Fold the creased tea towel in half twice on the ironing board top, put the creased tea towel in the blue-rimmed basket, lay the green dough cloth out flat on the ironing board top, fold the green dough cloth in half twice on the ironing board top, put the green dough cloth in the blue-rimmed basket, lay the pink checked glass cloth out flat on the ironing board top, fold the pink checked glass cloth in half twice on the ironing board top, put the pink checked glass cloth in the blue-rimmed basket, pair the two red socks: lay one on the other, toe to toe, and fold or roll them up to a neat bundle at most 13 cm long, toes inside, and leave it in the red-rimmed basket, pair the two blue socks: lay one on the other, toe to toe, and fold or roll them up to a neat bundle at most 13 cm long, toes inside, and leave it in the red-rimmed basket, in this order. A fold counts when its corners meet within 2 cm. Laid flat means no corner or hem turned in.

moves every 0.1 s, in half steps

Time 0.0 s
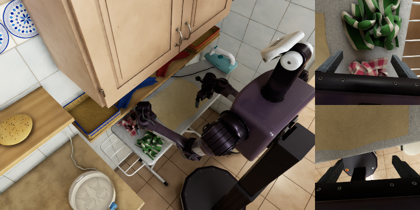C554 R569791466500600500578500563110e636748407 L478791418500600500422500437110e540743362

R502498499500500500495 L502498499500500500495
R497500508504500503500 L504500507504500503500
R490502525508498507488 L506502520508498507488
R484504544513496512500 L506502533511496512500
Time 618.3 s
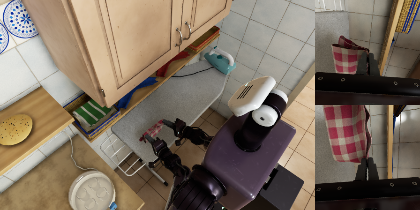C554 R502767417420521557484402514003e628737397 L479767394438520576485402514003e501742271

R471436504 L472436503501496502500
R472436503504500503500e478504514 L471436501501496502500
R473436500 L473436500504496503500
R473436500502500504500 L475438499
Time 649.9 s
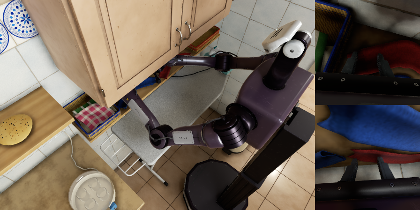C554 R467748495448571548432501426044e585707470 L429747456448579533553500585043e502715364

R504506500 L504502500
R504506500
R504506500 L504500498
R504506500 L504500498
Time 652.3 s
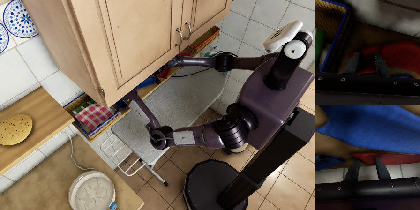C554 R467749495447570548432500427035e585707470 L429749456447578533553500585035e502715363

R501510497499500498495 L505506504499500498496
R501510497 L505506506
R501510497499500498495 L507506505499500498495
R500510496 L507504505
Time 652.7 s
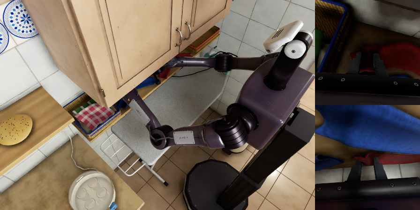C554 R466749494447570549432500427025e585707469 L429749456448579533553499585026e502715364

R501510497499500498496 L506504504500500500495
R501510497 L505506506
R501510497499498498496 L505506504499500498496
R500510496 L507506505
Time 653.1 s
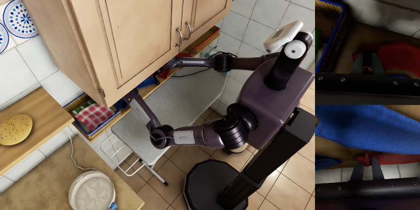C554 R465749493447570548432500426017e584706469 L430749457447578533552499585017e503715365

R501510497498500496495 L507506505498500501495
R501510497 L507506505
R501510497499500498497 L506506504499500498497
R500510496 L505506506
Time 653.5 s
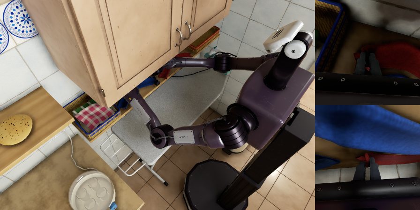C554 R465749492448570548432500427009e583706468 L431749458447578533552500585008e503715365

R500510496499500498495 L505506506499500498495
R500510496 L507504505
R501510497 L506504504
R501510497 L505504506
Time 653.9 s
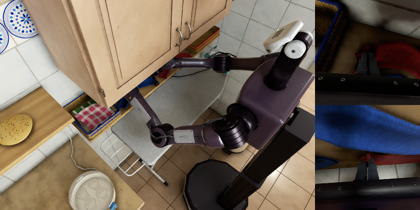C554 R464749491448570549432500427003e582705467 L431749459447579532552500585003e503715366

hold
L504504503500502500490
hold
hold
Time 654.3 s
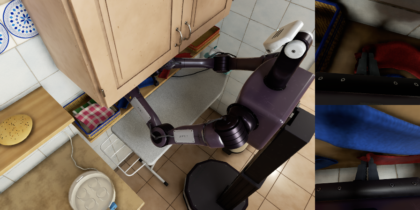C554 R464749491448570549432500427003e582705467 L431749460447578533553500585003e503715366

R504494498505498504500 L504488500503500505500
R504478495509500509500 L506472499506500512500
R507464496511500512500 L508462498510500515500
R512458492514500513500 L513458495511500517500
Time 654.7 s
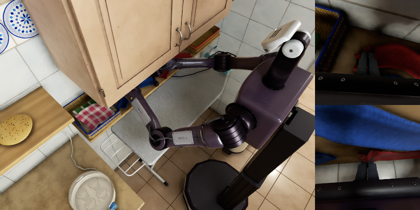C554 R463745491444564552432500426003e585706470 L431745460442573536553500585003e502716361

R518460495514500515500 L519458497511500517500
R521462498513500516500 L521464498510500515500
R524466503512500514500 L525466501510500515500
R527470504514500513500 L529470503509500518500
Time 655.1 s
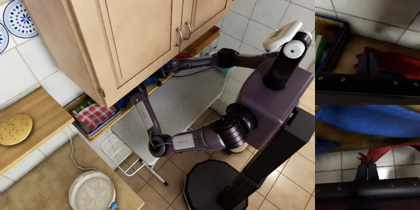C554 R467737490437552558432500426003e591706477 L436737459433562541552500585003e501716353

R531476504514500513500 L531474504508500516500
R533480503510500511500 L530478502509500513500
R521486503505500506500 L521486501
L509494500
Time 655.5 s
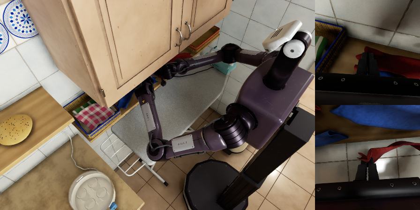C554 R473733491433542561432500426003e596703484 L441732460428553544552500585003e500715348

hold
hold
hold
hold
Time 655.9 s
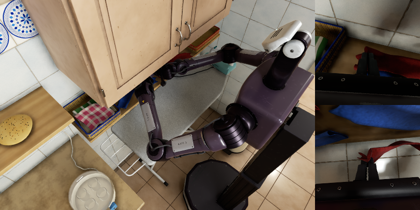C554 R472733491433542561432500426003e596703483 L441733460428553544552500585003e500715348

R509496500 L507496501501500502500
R517492507501500502500 L514492506502500504500
R524488517503500505500 L523486515503500505500
R535482525505500506500 L537480524504500507500
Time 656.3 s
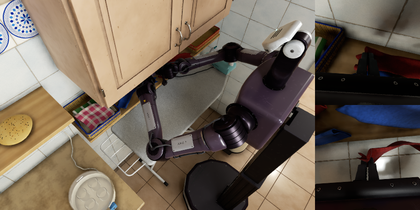C554 R475732492433541562432500426003e599702486 L443731461427551545552500585003e499714348

R546476533508500507500 L546476533505500509500
R550478537506500508500 L550478537505500509500
R550484537506500508500 L550484537506500508500
R548490536 L548490536
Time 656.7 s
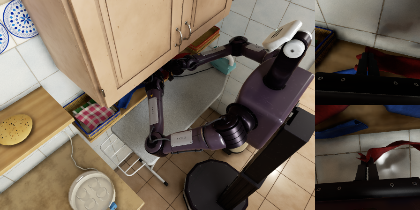C554 R485728500431533564432500426003e609698494 L453727470424545547552500585003e497711353

R546496537 L548494536501500502500
R546498537 L547496539
R547496539 L547498539
R548498541 L547498539
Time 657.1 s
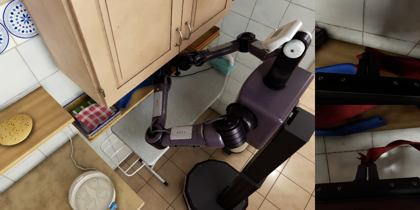C554 R495727509431533564432500426003e620696498 L463726478423544547552500585003e498709362

R548498541 L548496541
R546498542 L547496539
R545498540 L545498540
R545498540 L545500540
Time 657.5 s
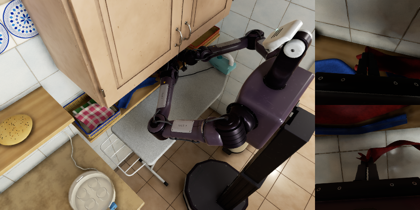C554 R505727519430533564432500426003e632694501 L473726488423544547552500585003e501707372

R543498541 L545498540
R544498538 L544498538
R544498538 L544500538
R544500538 L544500538499502498500
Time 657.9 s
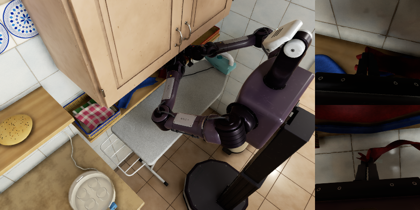C554 R515727528430533564432500426003e642692502 L483727498423544547552500585003e505706383

R545502540499500498500 L544498538
R543502541 L544500538
R541502537 L541502537
R533500530 L533502530
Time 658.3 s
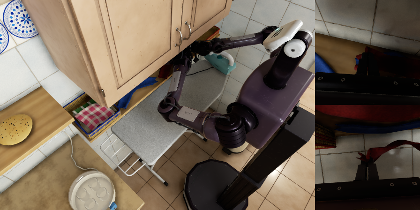C554 R525728538431534564432500426003e652690502 L493727507424545547553500585003e512704393

R523498520 L523500520
R511498508 L512498505499500498500
hold
hold
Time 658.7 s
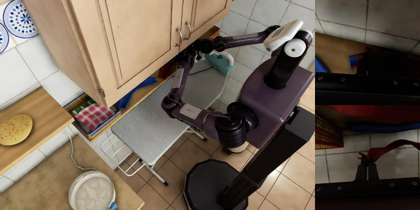C554 R528728541431534564432500426003e654689501 L496727510424546547553500585003e515704396

hold
L501498497
hold
hold
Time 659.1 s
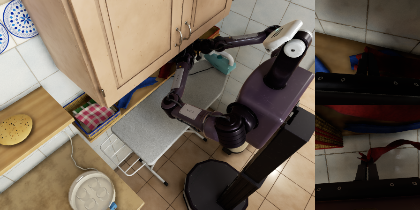C554 R528728541431534564432500426003e654689501 L496727510424546547553500585003e515704396

R499498494
hold
hold
hold
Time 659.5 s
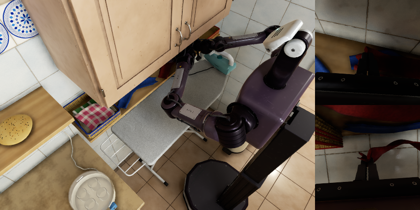C554 R527728541431534564432500426003e654689501 L496727510424546547553500585003e515704396

hold
hold
L502498495
R504498491 L506500490
R511498486 L510502484
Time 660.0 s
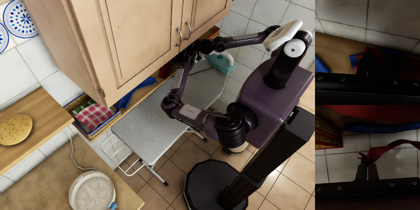C554 R528728540431534564432500426003e655689501 L497728510424546547553500585003e514704396

R517500480 L514504479
R520504478 L519506475
R520508478 L521508476
R519510479 L518512478
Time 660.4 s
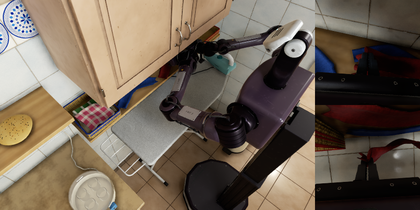C554 R532730536431534564432500426003e658688500 L501729505424545547553500585003e513705393

R515512481499500498500 L515514481
R514514484 L514518484
R512520485499500498500 L512522485498500496500
R512526485496500497500 L512524485497500495500
